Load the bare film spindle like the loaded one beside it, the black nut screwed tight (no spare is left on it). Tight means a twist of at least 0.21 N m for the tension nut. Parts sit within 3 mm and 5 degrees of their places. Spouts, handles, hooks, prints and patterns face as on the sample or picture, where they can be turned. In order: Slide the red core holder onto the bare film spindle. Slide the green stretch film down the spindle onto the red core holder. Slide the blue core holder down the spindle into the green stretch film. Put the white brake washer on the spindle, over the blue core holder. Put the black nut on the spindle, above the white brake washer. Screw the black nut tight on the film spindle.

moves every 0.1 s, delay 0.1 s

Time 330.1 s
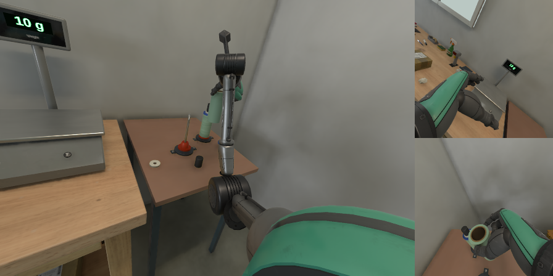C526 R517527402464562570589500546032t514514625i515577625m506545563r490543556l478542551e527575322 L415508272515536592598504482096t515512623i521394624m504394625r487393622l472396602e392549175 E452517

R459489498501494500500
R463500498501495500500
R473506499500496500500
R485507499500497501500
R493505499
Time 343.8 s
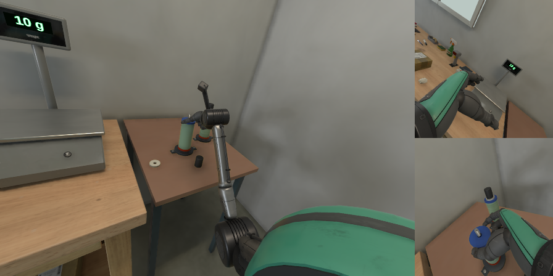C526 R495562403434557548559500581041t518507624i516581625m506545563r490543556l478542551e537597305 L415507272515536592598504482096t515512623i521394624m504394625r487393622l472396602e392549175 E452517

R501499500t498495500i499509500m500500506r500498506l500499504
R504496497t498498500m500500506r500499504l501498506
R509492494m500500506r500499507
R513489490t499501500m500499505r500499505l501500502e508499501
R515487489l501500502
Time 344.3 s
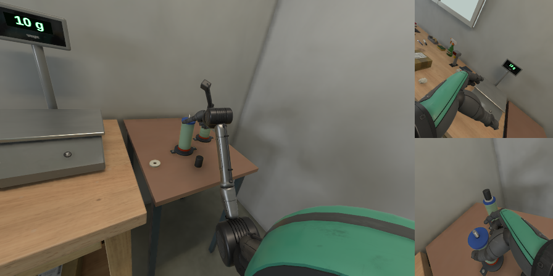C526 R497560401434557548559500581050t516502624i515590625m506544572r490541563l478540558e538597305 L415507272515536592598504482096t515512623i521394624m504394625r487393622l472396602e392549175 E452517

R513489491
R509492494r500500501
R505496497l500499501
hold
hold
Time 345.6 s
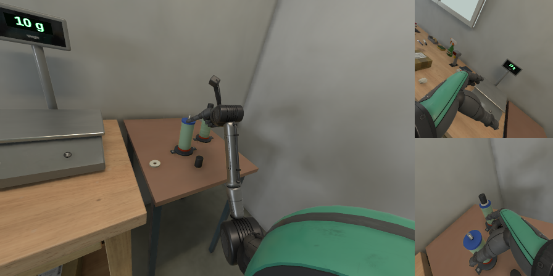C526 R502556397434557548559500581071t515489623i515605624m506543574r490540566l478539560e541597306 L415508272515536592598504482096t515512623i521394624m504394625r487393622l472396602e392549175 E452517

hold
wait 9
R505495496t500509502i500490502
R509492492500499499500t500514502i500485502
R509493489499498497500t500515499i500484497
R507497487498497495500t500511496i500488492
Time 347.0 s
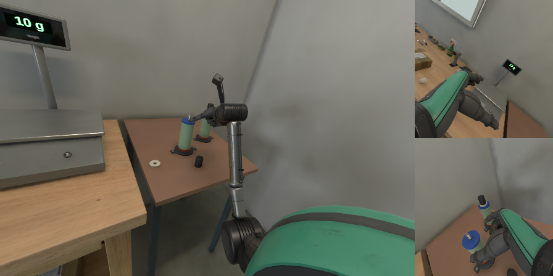C526 R505554395434558548558499581055t515498625i515594626m506543574r490540566l478539560e541597306 L415508272515536592598504482096t515512623i521394624m504394625r487393622l472396602e392549175 E452517

R503503482498494492500t500508491i500489485
R499508476497492488500t500511484i500494489
R495513473496491486500t500509486i500497492
R490516473496490485500t500505491i501498495
R485519477496490485500t499501501i500496498
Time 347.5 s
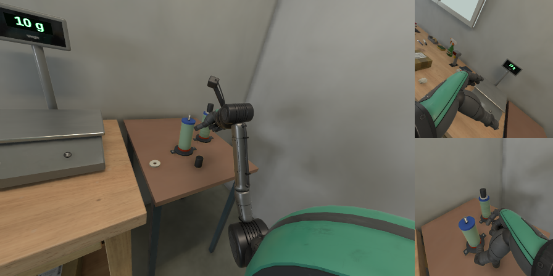C526 R504559383442573536547494588032t516515609i515580610m506543574r490540566l478539560e546597305 L415508272515536592598504482096t515512623i521394624m504394625r487393622l472396602e392549175 E452517

R481521480495490485500t500507500i501491496m500500498r500500497l501501498
R477521484495490486500t500500499i500500499m500500501r501500500l501500500
R474521488496490486500m500500501e503494507
R473521492496489485500i499505501r500500501
R472521494496489485500
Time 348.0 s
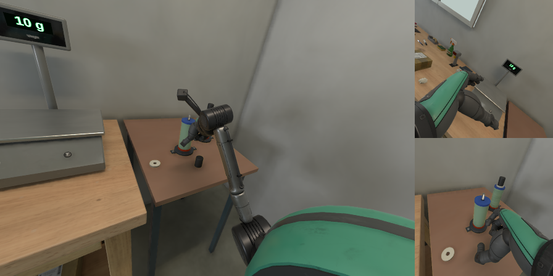C526 R493571373459589520527491596029t516516607i516577607m506543574r491540566l479539559e549596306 L415508272515536592598504482096t515512623i521394624m504394625r487393622l472396602e392549175 E452517

R470521496496490486500
R470521498496490486500
R470521500496490486500
R471521500496490486500
R473521499496491487500
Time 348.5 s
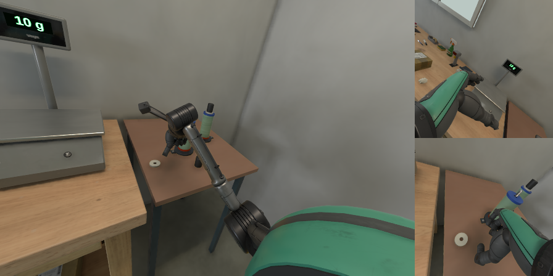C526 R477583372483598506505495600031t516515607i516578607m506543575r490540566l479539560e544591312 L415507272515536592598504482096t515512623i521394624m504394625r487393622l472396602e392549175 E452517

R477519498497492488500
R484514497498494492500
R491509497499496495500
R496505498
hold
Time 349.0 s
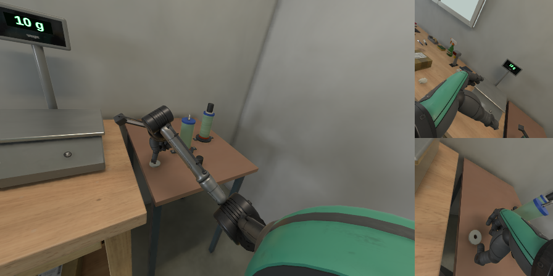C526 R469591371500600500493500600031t516515607i516578607m506543575r490540566l479539560e536588314 L415507272515536592598504482096t515512623i521394624m504394625r487393622l472396602e392549175 E452517

R500500500500500500500
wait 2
R500506499
R500513499
R501515500
R501513500
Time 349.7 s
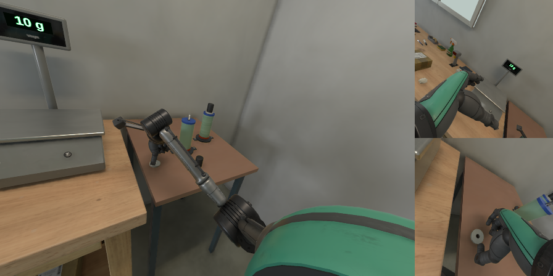C526 R469594370500600500493500600031t516515607i516578607m506543575r490540566l479539560e537589313 L415507272515536592598504482096t515512623i521394624m504394625r487393622l472396602e392549175 E452517

R500512500
R500511500t500503499i500497500
R500510499t501505499i501495500
R500509499
R500506500t501505500i501495500
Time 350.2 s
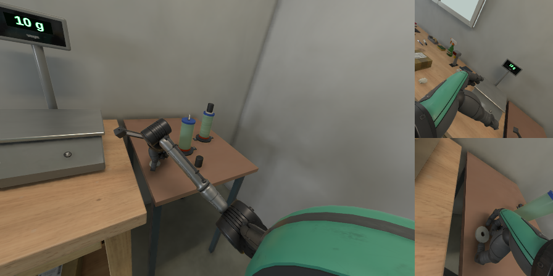C526 R469601370500600500493500600027t516518606i516576607m506543575r490540566l479539560e539592311 L415507272515536592598504482096t515512623i521394624m504394625r487393622l472396602e392549175 E452517

Ri500495500
hold
Rt500498500i500499500
Rt499501499i500498499m500500498r500500499l500500499
Rt500504499i501496499m500500497r500500497l500500497
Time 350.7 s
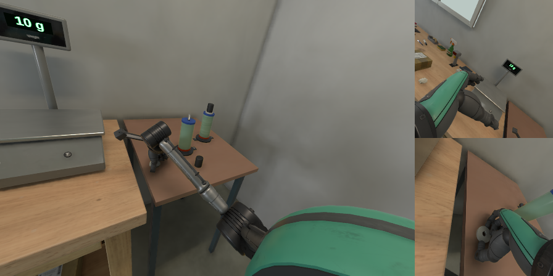C526 R469602371500600500493500600022t517520606i517571607m506543575r490540566l479539560e539592311 L415507272515536592598504482096t515512623i521394624m504394625r487393622l472396602e392549175 E452517

Rm500500497l501500497
Rt501505499i501495499m500500497r500500497
Ri501494499m500500497r500500497l501501497
Rm500500497
Rm500500497r500500497
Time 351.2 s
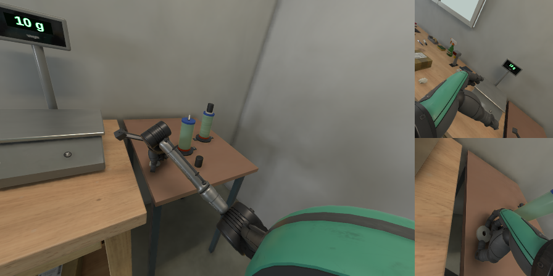C526 R469602371500600500493500600021t517522606i517571607m506544570r490540561l479539555e539592311 L415507272515536592598504482096t515512623i521394624m504394625r487393622l472396602e392549175 E452517

Rt500505499m500500497r500500497l500500498
R500500500
R500492500m500500497r500501498l500500498
R501483501500498500500
R503470504500494500500
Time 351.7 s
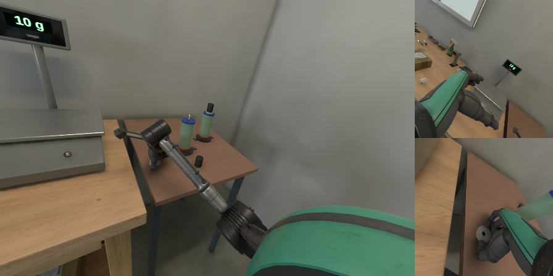C526 R469600370500600500493500600020t517522607i517571608m507544565r491540558l479540553e539592311 L415507272515536592598504482096t515512623i521394624m504394625r487393622l472396602e392549175 E452517

R506461508500490500500m500501498r499501499l500501499
R509454512500487500500
R512453515500485500500e503476518
R514452518500485500500m500501499r500501499l500501499
R515453520500485500500
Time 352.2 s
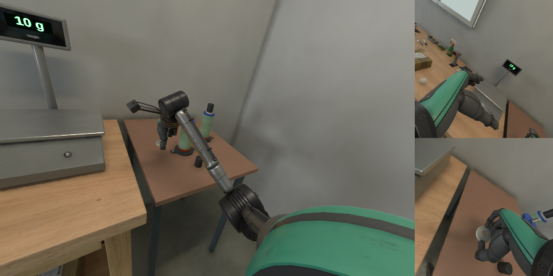C526 R473578377500600500471500596021t517522607i517571608m507545563r490541557l479541551e539583319 L415507272515536592598504482096t515512623i521394624m504394625r487393622l472396602e392549175 E452517

R516455523500485500500
R518457526500485500500
R521462529500485501500
R524469532500485501500
R525482533501486500500
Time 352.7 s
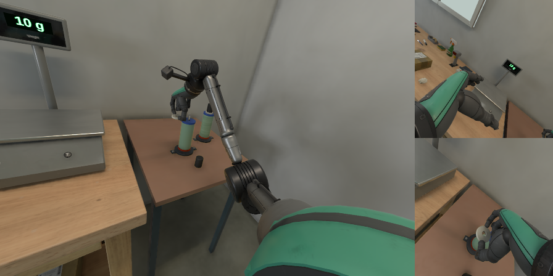C526 R483555390500600499445500583021t517522607i517571608m506545562r490542556l478542551e539567327 L415508272515536592598504482096t515512623i521394624m504394625r487393622l472396602e392549175 E452517

R523494532501488500500
R517503524500491500500
R510507514501494500500
R505505506501497500500
R502501502
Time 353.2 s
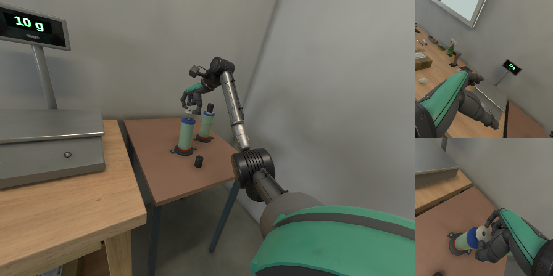C526 R493554403500600500431500572021t517522607i517571608m506545562r490542556l478542551e541558330 L415508272515536592598504482096t515512623i521394624m504394625r487393622l472396602e392549175 E452517

hold
hold
R500501500
R500503500
R500504500
R499504500
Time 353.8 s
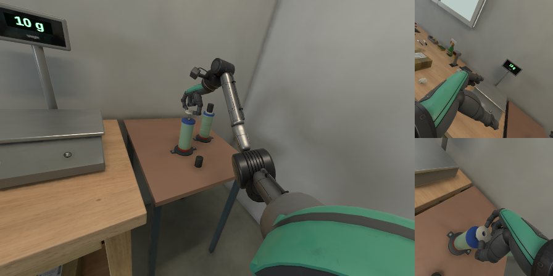C526 R493555403500600500430500572021t517522607i517571608m506545562r490542556l478542551e541559330 L415508272515536592598504482096t515512623i521394624m504394625r487393622l472396602e392549175 E452517

R499504500
R500503500
R500502499
R500502499
R500503500
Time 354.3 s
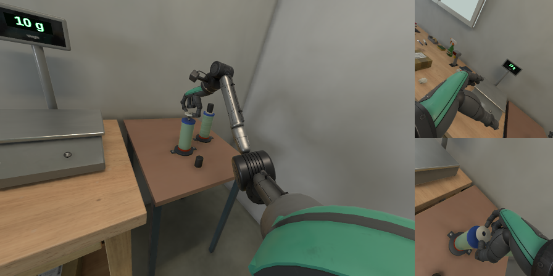C526 R493557403500600500431500572021t517522607i517571608m506545562r490542556l478542551e542560330 L415508272515536592598504482096t515512623i521394624m504394625r487393622l472396602e392549175 E452517

R501505500
R501505500
R500504500
R500504500
R500505499
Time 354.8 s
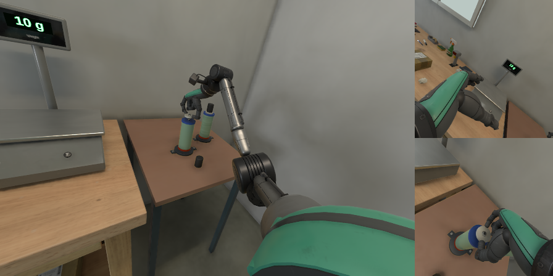C526 R493559403500600500431500572021t517522607i517571608m506545562r490542556l478542551e542562329 L415508272515536592598504482096t515512623i521394624m504394625r487393622l472396602e392549175 E452517

R500505499
R500504500
R500504500
R500504500
R500504500
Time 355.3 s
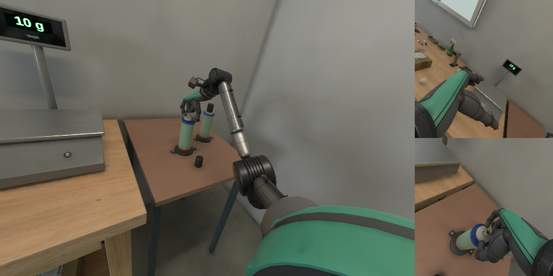C526 R493562403500600500431500572021t517522607i517571608m506545562r490542556l478542551e543563329 L415508272515536592598504482096t515512623i521394624m504394625r487393622l472396602e392549175 E452517

R500504500
hold
hold
R500500499t501503499i500496499r500501500
Rt500501500i500499500r500501500
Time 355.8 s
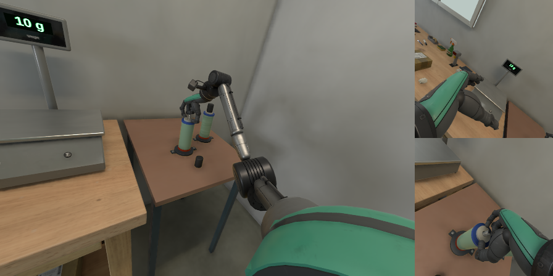C526 R493563403500600500431500572021t517522607i517571608m506545562r490542556l478542551e543564328 L415508272515536592598504482096t515512623i521394624m504394625r487393622l472396602e392549175 E452517

R500499500t500499500i500501500r500499500
Rt499498500i500502500r500499500
Rt499497500i500502500
R500499500t499497500i500503500
R501493500t499495501i499505500m500499503r500499502l500499501
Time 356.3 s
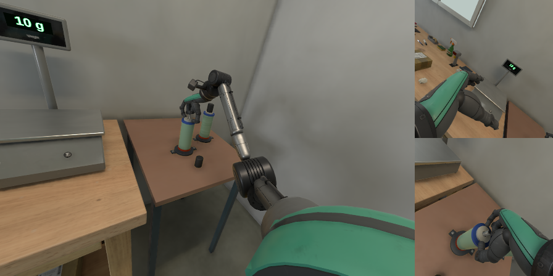C526 R493563403500600500431500572025t516519607i517573608m506545562r490542556l478542551e543564328 L415508272515536592598504482096t515512623i521394624m504394625r487393622l472396602e392549175 E452517

R501486500t500496501i499505500m500499506r500498503l500498505
R500485499t500498500r500499506l500499504
R500487499m500500506l500499503
R500493500m500500506r500500503l501499504
Rm500499505r500500502l501499504
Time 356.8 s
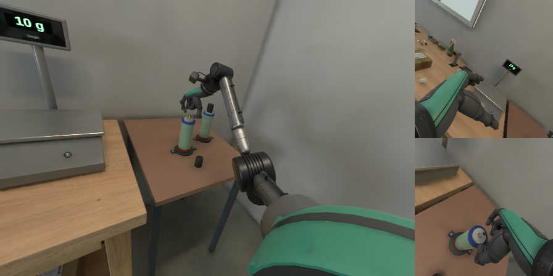C526 R493557403500600500431500572031t516515607i516578608m506544570r490540562l478540555e542561329 L415508272515536592598504482096t515512623i521394624m504394625r487393622l472396602e392549175 E452517

Rr500500502l501500504
Rr500500502
Rm500500501r500500502l500500501
Rt501498504i500503506m500500505
Rt504491512i500511514m499503521r500498514l500499504
Rt500482516i502521516m498523542r498510540l501500525
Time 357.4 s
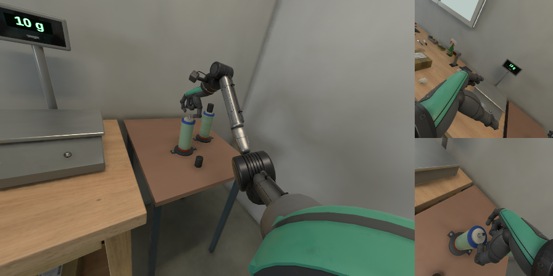C526 R493557403500600500431500572032t516514609i516581611m506543577r490540566l479539560e542560330 L415508272515536592598504482096t515512623i521394624m504394625r487393622l472396602e392549175 E452517

Rt497477512i504522510m498555545r496545555l497523546
Rt499482505i505514503m499553530r496561542l491557540
Rt499490500i504506500m500539510r499552517l492563518
Rt500496499i502501500m500518500r501530500l497540499
Rr501514498l500517494
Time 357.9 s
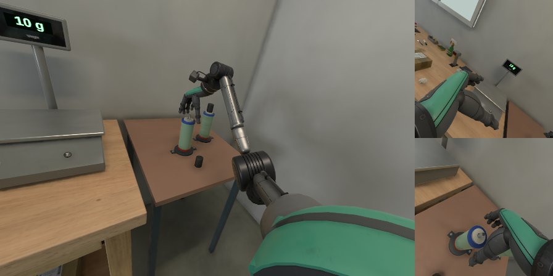C526 R493557403500600500430500572096t516489623i521605624m504600626r487597623l471594607e542560329 L415508272515536592598504482096t515512623i521394624m504394625r487393622l472396602e392549175 E452517

R501498500t499502501i500494501m500499499r500500499l501493503
R501492500t500509501i500488501m500490499r500490499l500495503
R502487500t500512501i500488501m500489500r500489500l501492504
R507488502500501500500t500513501i500488500m500488500r500489500l500492502
R514493505i500488500m500488500r500488500l500488502
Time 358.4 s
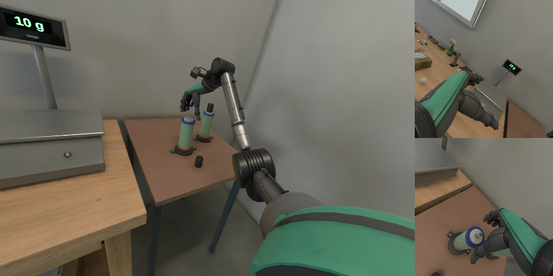C526 R494553403500600500431500572083t515496624i521593626m504595625r487595622l472593608e541558330 L415508272515536592598504482096t515512623i521394624m504394625r487393622l472396602e392549175 E452517

R525499508500502500500i500489500m500488500r500488500l500492501
R535504510500503500500t500502498i500489500m500488500r500488500l500495500
R542510509500503500500t500507499i500495500m500495500r500495500l500496500
R545514505500504500500t500510500i500496500m500495500r500495500
R541520496500504500500t500511500r500498500
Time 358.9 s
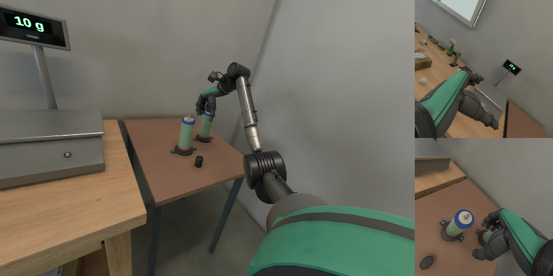C526 R511556407500600500434500575056t515508624i521578626m504580625r487579622l472581609e549558330 L415508272515536592598504482096t515512623i521394624m504394625r487393622l472396602e392549175 E452517

R532524486500503500500t500507500i500494500m500496500
R516527474500503499500t500500499i500499500m500499500
R502527465500503499500t500502500i500499500m500499500
R490526460500504500500t500501500i500502500m500501500
R483523460499504500500
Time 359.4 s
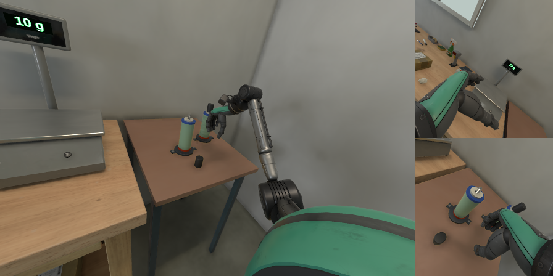C526 R521568397500600501439499579046t515515624i521575626m504576625r487578622l472579609e563574321 L415508272515536592598504482096t515512623i521394624m504394625r487393622l472396602e392549175 E452517

R479520464499503500500
R479517470499503500500
R484514478
R490510487499501500500
R495505494
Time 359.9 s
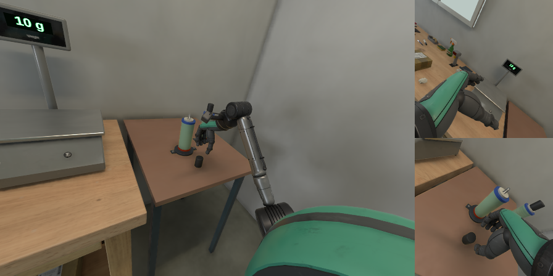C526 R511579380500600501444500583045t515516624i521576626m504577625r487578622l472579609e563587312 L415508272515536592598504482096t515512623i521394624m504394625r487393622l472396602e392549175 E452517

R498502498
hold
hold
hold
R500508500
R500517500
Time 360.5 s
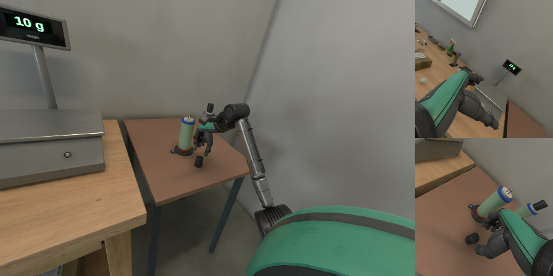C526 R510580379500600500444500583045t515516624i521576626m504577625r487578622l472579609e563588311 L415508272515536592598504482096t515512623i521394624m504394625r487393622l472396602e392549175 E452517

R500521500
R500520500t500503500i500496500m500497500r500497500l500498500
R500518500t500505500i500494500m500495500r500495500l500496500
R501515500m500495500r500495500l500496500
R501509500t500505500i500494500m500495500r500495500l500496500
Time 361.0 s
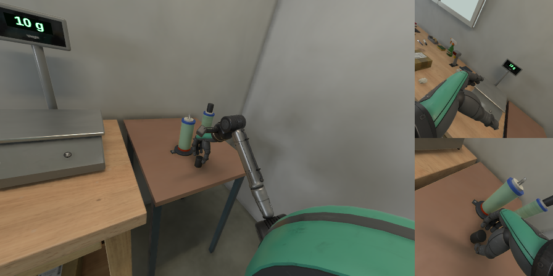C526 R510590379500600500444500583040t515519624i521573626m504575625r487575622l472578609e564593306 L415508272515536592598504482096t515512623i521394624m504394625r487393622l472396602e392549175 E452517

R500503499t500504500i500494500m500495500r500495500l500496500
Rt499504500i500494500m500495500r500495500l500496500
Rt499504500i500494500m500495500r500495500l500495500
Rt499500500i500499500m500495500r500495500l500495500
Rm500495500r500495500l500495500
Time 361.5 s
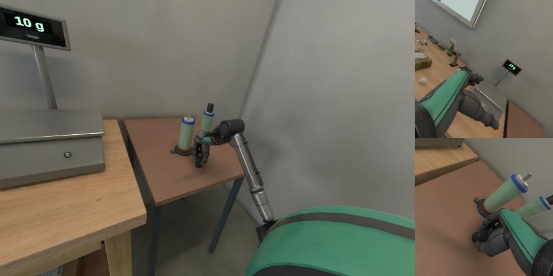C526 R510592379500600500444500583028t515524625i521566626m504567625r487567622l472571609e564594304 L415508272515536592598504482096t515512623i521394624m504394625r487393622l472396602e392549175 E452517

Rm500495500r500495500l500495500
Rt501507499i500495499m500500499r500494500l500492500
Rt502515497i500491498m500499499
Rt502521495i499489497m500498498
Rt501514497i499492498
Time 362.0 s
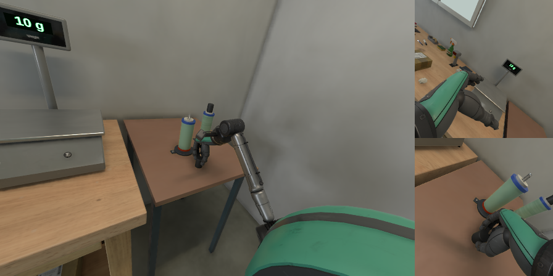C526 R510592379500600500444500583026t515524625i521564626m504565625r487559622l472561610e564594304 L415508272515536592598504482096t515512623i521394624m504394625r487393622l472396602e392549175 E452517

Rt501512497
R500498500i500491497
R500492500
R500483500500499500500
R500472500500496500500
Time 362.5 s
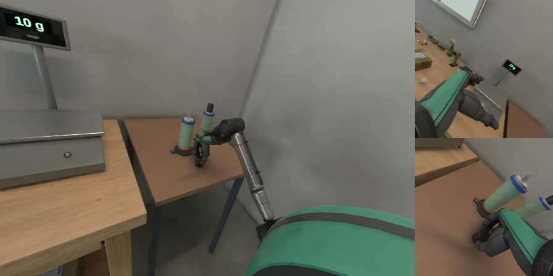C526 R510591379500600500444500583025t515525624i522564626m504565625r488558622l472560609e564593305 L415508272515536592598504482096t515512623i521394624m504394625r487393622l472396602e392549175 E452517

R499463502500493500500
R497456503500490500500e491476524
R496452505500489500500e497467527
R494451508500488500500e509454527
R492452511500488500500t501513497m500496499e508450525
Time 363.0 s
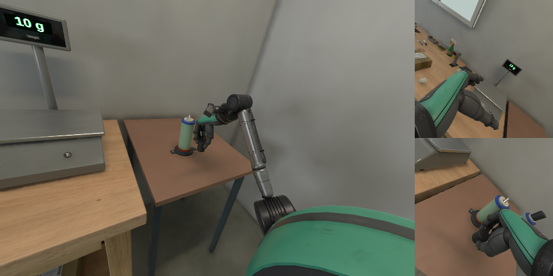C526 R509571380500600500433500574025t515525624i522564626m504565625r488558622l472560609e562581316 L415508272515536592598504482096t515512623i521394624m504394625r487393622l472396602e392549175 E452517

R490453514500489501500t501515497i499490498
R486456518500489501500t502516496i499489497m500495499
R481461525500488501500t502517495m500495498
R478469529500489501500i499488496
R477483530501490501500t502517496
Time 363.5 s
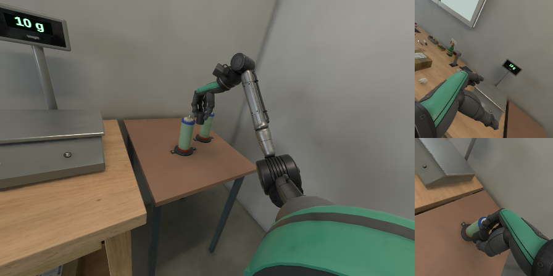C526 R502547389500600499418501557024t514526624i522565626m504565625r488558622l472560609e556557329 L415508272515536592598504483096t515512623i521394624m504394625r487393622l472396602e392549175 E452517

R477496528501491500500
R483505521501493500500
R489508513501496500500
R494506506
R498502502t502514496i499490497m501496499
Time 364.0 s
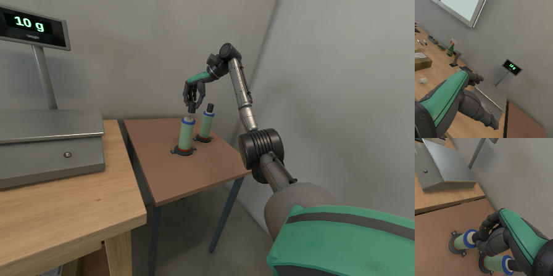C526 R493544402500600499410501544024t514525624i521564626m504565625r488558622l472560609e541544332 L415508272515536592598504482096t515512623i521394624m504394625r487393622l472396602e392549175 E452517

R500500500501500501500t502512497i499491497m501497499
hold
hold
Ri499491498
R500500500
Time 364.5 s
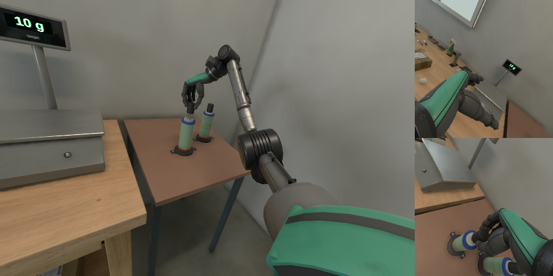C526 R492545402500600500410500544025t515525624i521564626m504565625r488558622l472560609e541545332 L415508272515536592598504482096t515512623i521394624m504394625r487393622l472396602e392549175 E452517

R500502500
R499504500
R499504501
R500505500
R500506499
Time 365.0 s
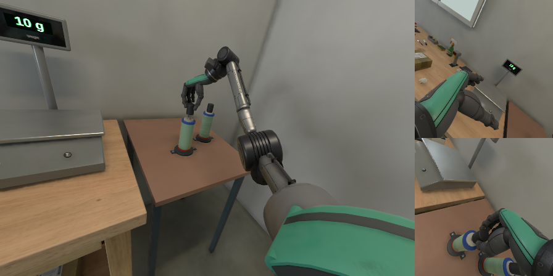C526 R492546403499600500410500544025t515525624i521565626m504565625r488558622l472560609e541546332 L415508272515536592598504482096t515512623i521394624m504394625r487393622l472396602e392549175 E452517

R500505500
R500504500
R501505500
R501505500t500512497
R500505499
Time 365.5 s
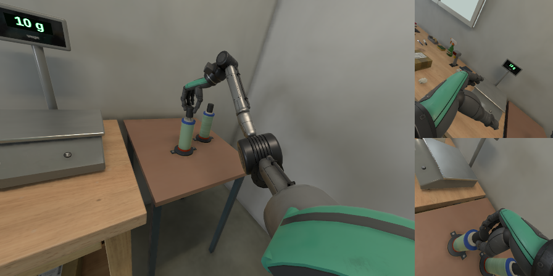C526 R492550403500600500410500544025t515525624i521565626m504565625r488558622l472560609e542548332 L415508272515536592598504482096t515512623i521394624m504394625r487393622l472396602e392549175 E452517

R500504499
hold
R500499500t501515497i500489497m500496499
hold
hold
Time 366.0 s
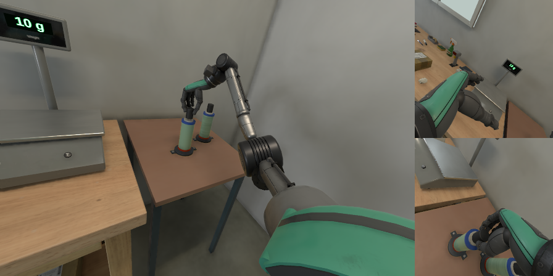C526 R492551403499600500410499544025t514525624i521564626m504565625r488558622l472560609e543549332 L415508272515536592598504482096t515512623i521394624m504394625r487393622l472396602e392549175 E452517

Ri499490497
hold
hold
R499500500500518499500t501512497i499491497
R499500500500536499500
R500501500500542500500t502513497
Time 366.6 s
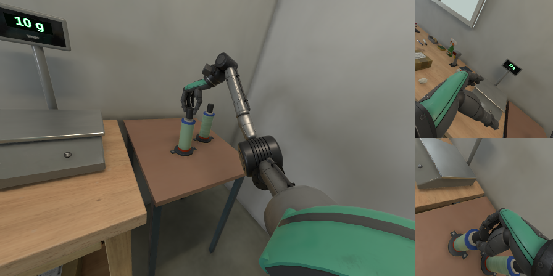C526 R492551403500600500416500553024t514525625i521564626m504565625r488558622l472560609e544550331 L415508272515536592598504482096t515512623i521394624m504394625r487393622l472396602e392549175 E452517

R501501500500543501500t504515496i500490497
R501501500500543500500t504517496i499489497m500495498
R501501500500543500500
R501501500500543500500i499488496
R501501500499540500500
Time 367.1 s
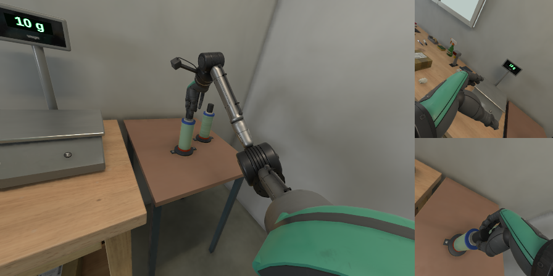C526 R492551403500600500480500598024t514526624i521565626m504565625r488558622l472560609e543555331 L415508272515536592598504482096t515512623i521394624m504394625r487393622l472396602e392549175 E452517

R501501500499526500500
hold
hold
hold
R500500499t502512497i499491497m500496498
